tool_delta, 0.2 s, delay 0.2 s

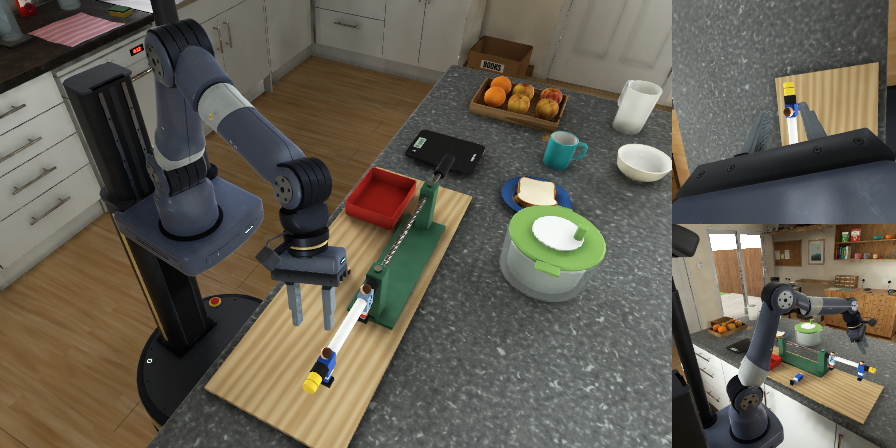R -33 646 460, 6 91 -42, -94 20 29, 44. Base. Camera 899, 0 69 73, 100 -1 0

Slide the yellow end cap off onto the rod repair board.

R507503565496495521500 B500500500
